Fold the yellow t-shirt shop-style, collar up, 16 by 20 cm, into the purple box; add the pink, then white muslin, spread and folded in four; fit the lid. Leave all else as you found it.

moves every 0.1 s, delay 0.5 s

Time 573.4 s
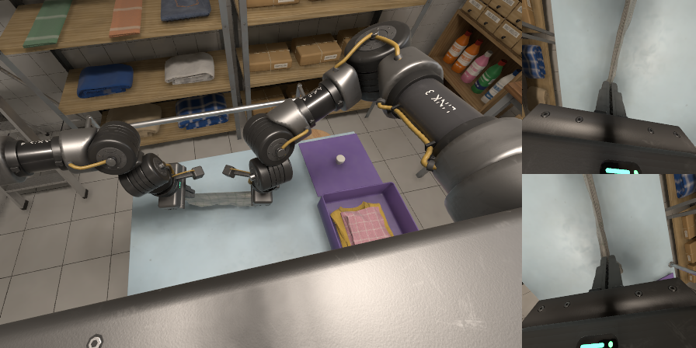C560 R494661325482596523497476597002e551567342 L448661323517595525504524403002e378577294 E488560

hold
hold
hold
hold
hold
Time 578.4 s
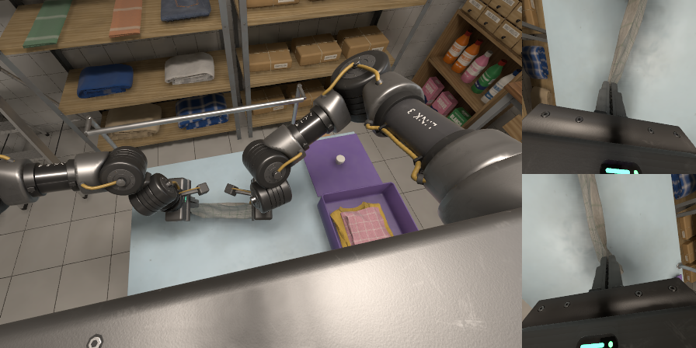C560 R494671320482594528497471596002e547577339 L449671319516594530503529404002e378586290 E488560

hold
R500502496 L500502496
R500505491499500500500 L500505492
R501509485e493508496 L500510486499500500500
R501512482e491511495 L501512482
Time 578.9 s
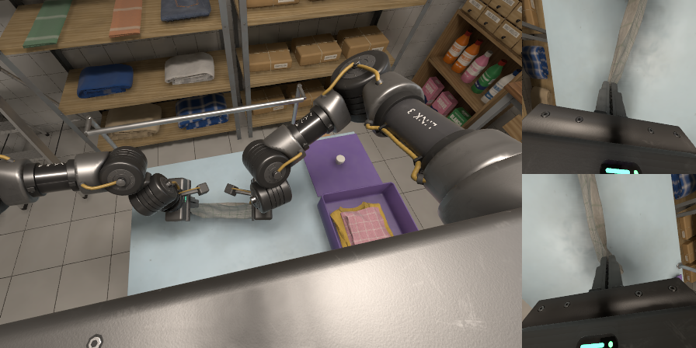C560 R494671320482594528497471596002e547577339 L449671319516594530503529404002e378586290 E488560

R501514481499500500500 L501514480
R501514481 L501514480499500500500
R501515482 L500515481
R501516482499500500500 L500516482
R501516482 L500516483499500500500e498511490
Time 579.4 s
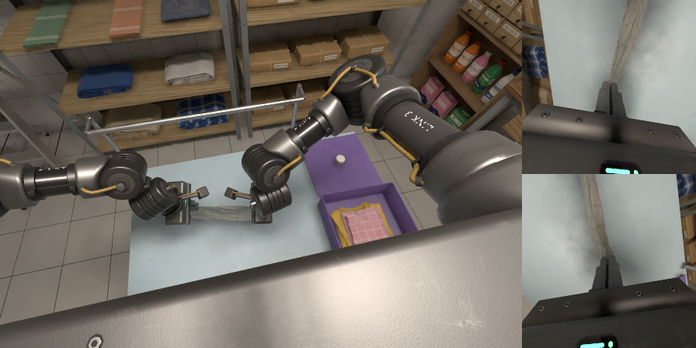C560 R494673316482594527497472596002e545581337 L449674315516594529503529404002e378589288 E488560

R501516483 L501517483e497510491
R501517484499500500500 L501517484
R501518483 L500518483499500500500
R501517484499500500500 L501517484
R501517483499500500500e497514491 L501517484499500499500
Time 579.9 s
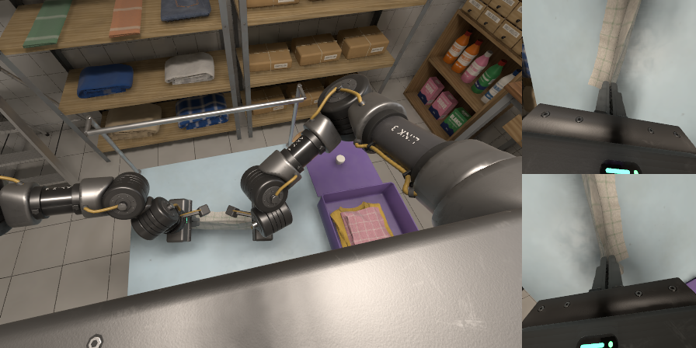C560 R494681307482595526497473596002e542589333 L449681306516595528503527404002e377595283 E488560

R501517483498500500500e499514491 L501517482498500500500
R500516484498500500500e505517490 L500516484498500500500
R501513487498500500500e510518491 L500513487498500500500
R501509491498500500500e510514493 L500509491
R501504496e507507497 L501504495499500500500
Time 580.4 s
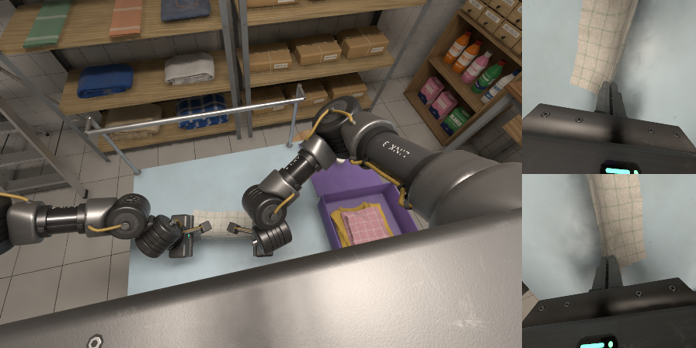C560 R495690298482595524497475597002e541598328 L449690298516595526503526403002e376601277 E488560

hold
R500500500 L500500501
hold
hold
hold
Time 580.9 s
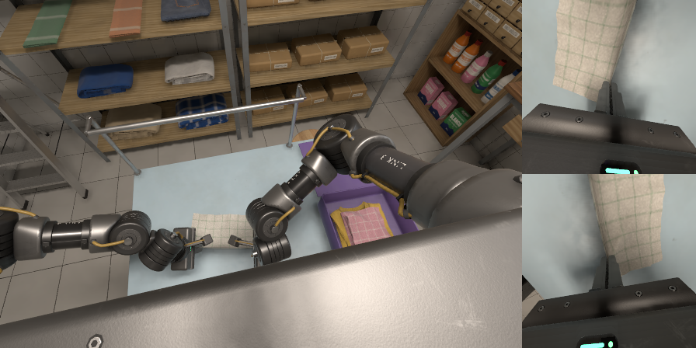C560 R495696292482596521497478597002e544605325 L449696291516596523503523403002e376605274 E488560

R500500499500500500506 L500500498500500500507
R500500497500500500512 L500500497500500500512
R500501496 L500501496
R500501496500500500518 L500501496500500500510
R500501496 L500501495
R501500496500500500507 L500500496500500500507
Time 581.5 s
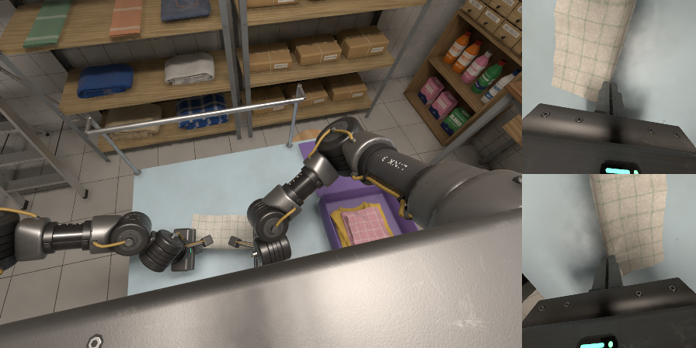C560 R495696291482596521497478597002e544605324 L449697291516596523503523403002e376605274 E488560

R501500496 L500500496
R500501496 L501500497
L501501498
R500500499 L501500499
hold
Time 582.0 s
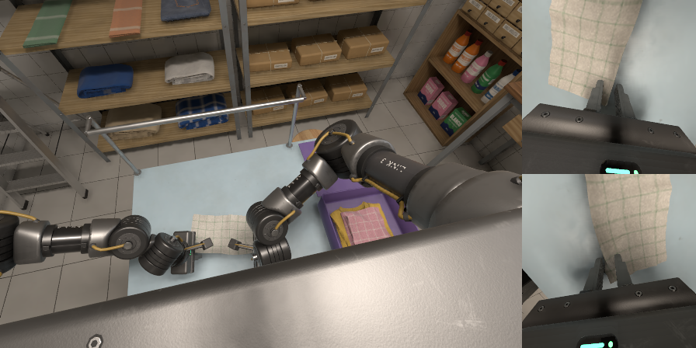C560 R495697290482596521497478597028e544606323 L449697289516596523503523403028e376605273 E488560

R501499500 L500499500
R501494498 L500494498
R501488496499500500500 L499488496499500500500
R501480495498499500500 L499481493498500500500
R502475497497499500505 L499476491497499499504
R505473502497496501500 L498474491497497499500
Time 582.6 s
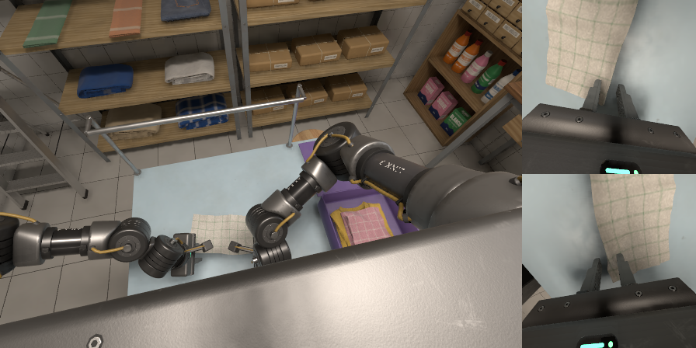C560 R495697288482596521497478597028e544607323 L450697288516596523503523403028e376606272 E488560

R508474507496494501508e513478518 L496476491496494499507e499486513
R513478512496491501500e525475520 L496480492496491499500
R514481516496489501500e536477519 L496484493496489499500
R516484519496488501500e545479516 L496487494496488499500
R516487520496488502504e547480512 L496489495496488498504
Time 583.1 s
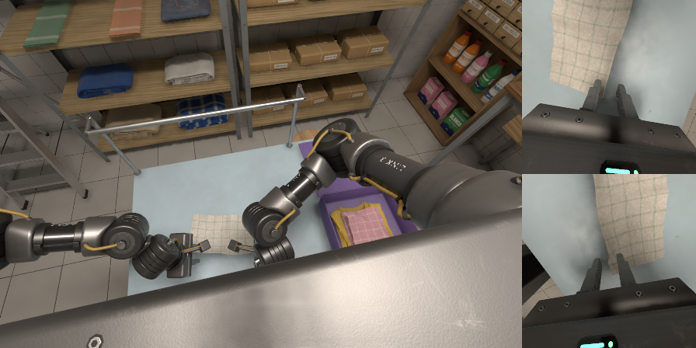C560 R496688287481597518496481598028e544603326 L449689285517596520505520402029e374602275 E488560

R515489521496487502500e547481509 L495492495497488498500
R514491521496488502500 L495494496497489498500
R511493517497490501500 L496496497498491499500
R508496512498493501500 L497498498499494499500
R504498506 L498499499499497500500
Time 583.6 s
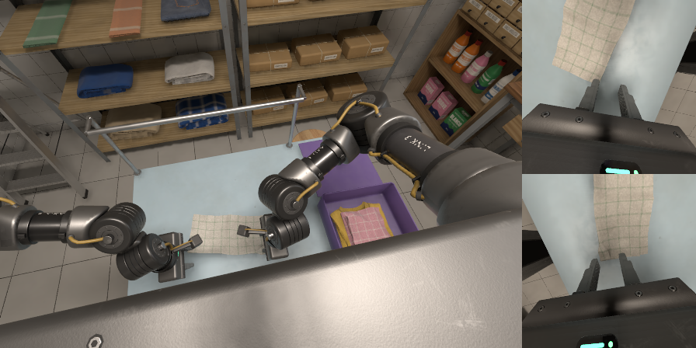C560 R503678294478597508479487597040e561591334 L447680281516597517522513403039e374596279 E488560

L499500500
L500500500500500500500
hold
hold
hold
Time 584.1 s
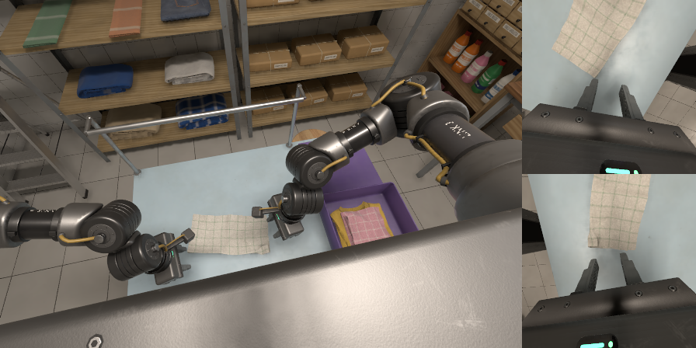C560 R508674303475597499463491592040e576585336 L445677280516597516537509407039e372595278 E488560

R497501502500497500500 L504501502500498499500
R493502504499494499500 L508503503499496499503
R488503507499490499500 L512505505499494498500
R484504509499487498503 L514507507499493497500
R483504509499486498500 L516508508500491497500
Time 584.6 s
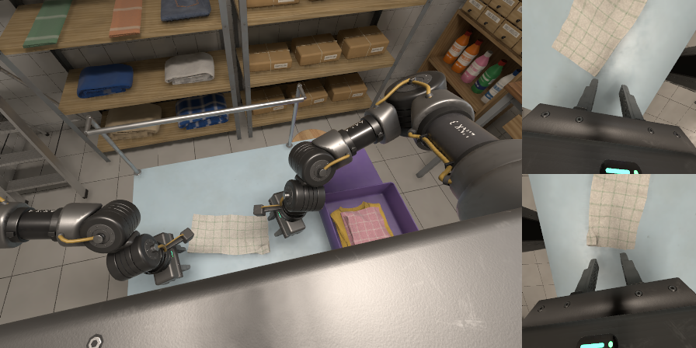C560 R508674303474597499463491592040e576585336 L445677280516597516537509408039e372595279 E488560

R482504509498486498504 L516507507500491497504
R483504509499486498500 L516507507499491497500
R484504509499486498500 L516507508499490497500
R484505507499486498500 L516507508500489498500
R484506507499486498500 L515507506500489498503
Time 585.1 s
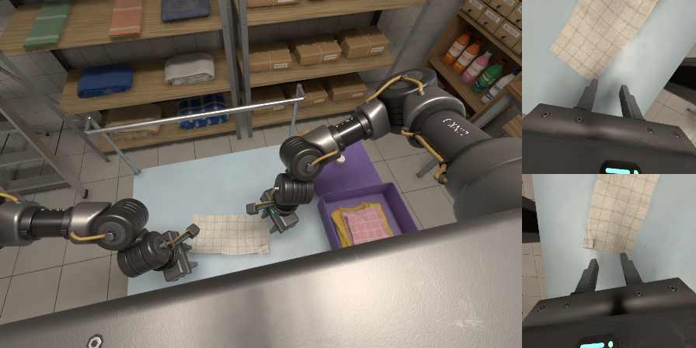C560 R502676306478597493447494584043e569584337 L451680282518597516547506412039e376598280 E488560

R484506506499486499500 L514506506500489498500
R485505506499486499504e476494500 L514506506500489497500
R486506504500486499500 L514506506500488498500
R486506503500486499500 L513506506500488498500
R491504500500491499500 L508504503500492499500e507514491
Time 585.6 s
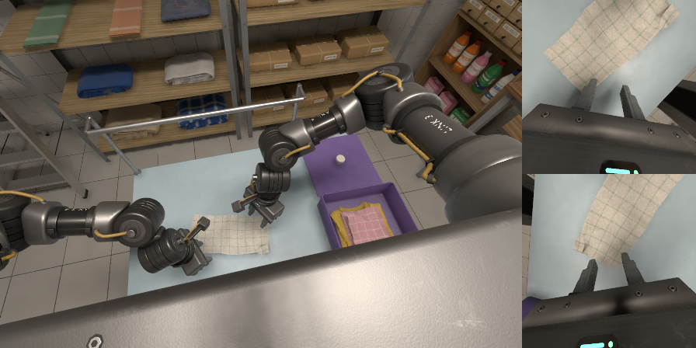C560 R494679310484598486428498569044e557583338 L459684286519596519562503422046e383603282 E488560

Le500520478
R500500500 Le498524471
L500500499e499524470
Le502524470
Le505523470
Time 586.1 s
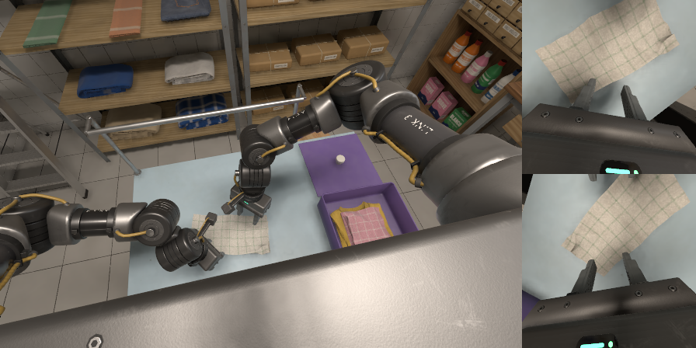C560 R487682312489598481414500551048e545581337 L465687289518596522576500435046e389609281 E488560

Le507523470
Le510523470
R499501499500498500500 L501501500501498500500e511519476
R494503499500493500500 L505503502501493499500e510511489
R490506499501489500500 L509505504500489499500e509504501
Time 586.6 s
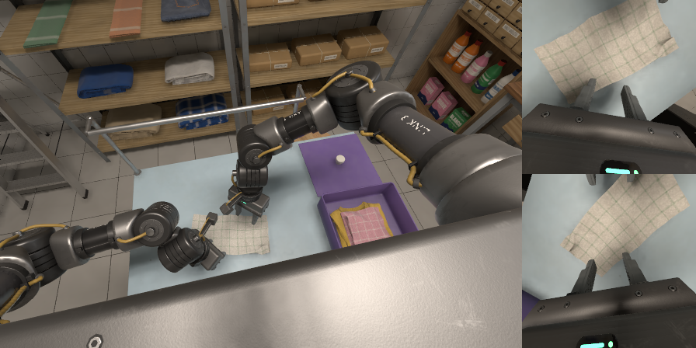C560 R487682312489598482414500551048e545581337 L465687289518596522576500435046e389621266 E488560

R488507499501487499500 L511505505500486499500e511504504
R488507498500487499500 L510505505501485499500
R489507498500487500500 L510505503501485499500
R490507497501488500500 L509504503501486499500
R491507497501489500500 L508504503501486499500
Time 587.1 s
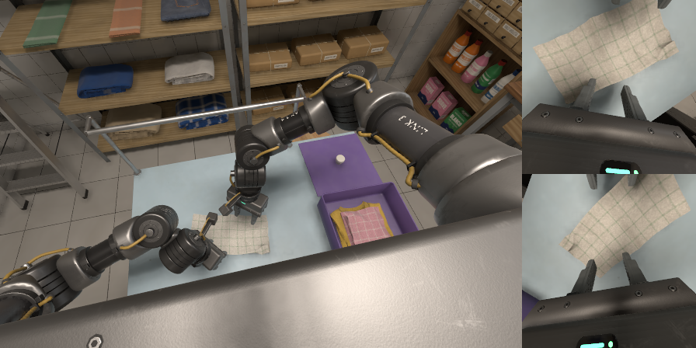C560 R485683312491598481410500543048e541581337 L466688290517596524581500442046e394628258 E488560

R491507498501489500500 L507504503501485500500
R492508499500489500500 L506504502500485500500
R492507499500490500500 L506503502500486500500e520512486
R492507499500491500500 L505503502501486500500e518512482
R493507499501491500500 L504503502501486501500e518511482
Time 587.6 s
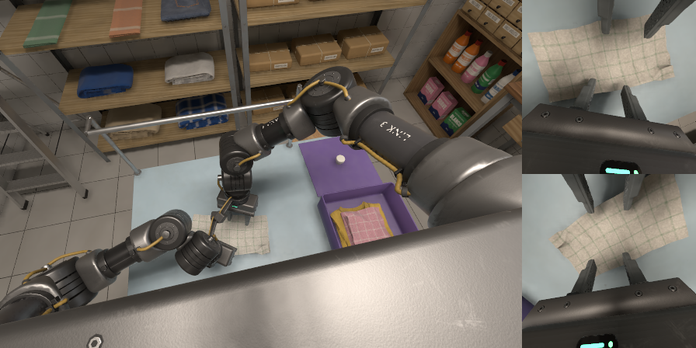C560 R479687311496598481403500523048e531582333 L471690292512595529593499464046e401632256 E488560

R493507498501491500500 L503502501501486501500e516509483
R494506499500491500500e492505493 L503501501501486501500
R496505499500493501500e496508495 L502501501501490501500
R498504499500496501500e499507497 L502501501501493500500e500501497
Re500502499
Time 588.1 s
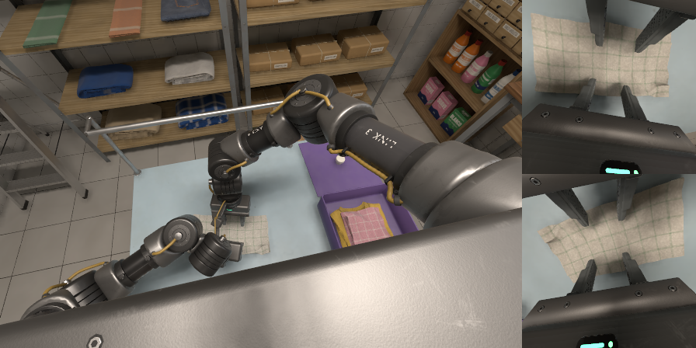C560 R476690310499598480400500505048e524583329 L474692293504595531599499488046e411637249 E488560

hold
hold
R500501500
R500503500
R500506499
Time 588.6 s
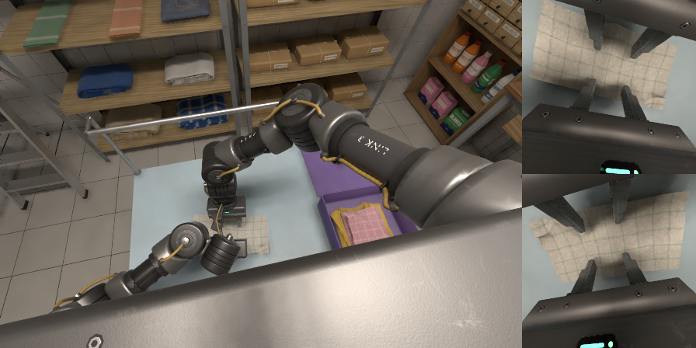C560 R474693310501598481400500495048e521586327 L475693293498595532600500505046e414639245 E488560

R500508499
R500509499
R499509499
R499507499
R500504499e501507497
